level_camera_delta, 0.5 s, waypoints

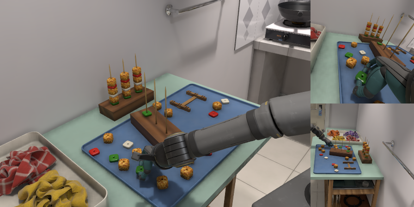R -68 558 574, -47 88 -2, -3 0 100, 13, tips 14 21 90, 14 56 92, 6 37 55. Base. Camera 578, -2 51 86, 100 5 0

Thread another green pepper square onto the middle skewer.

R513386549499484500487t501512496i502487494m500500498 B500500500
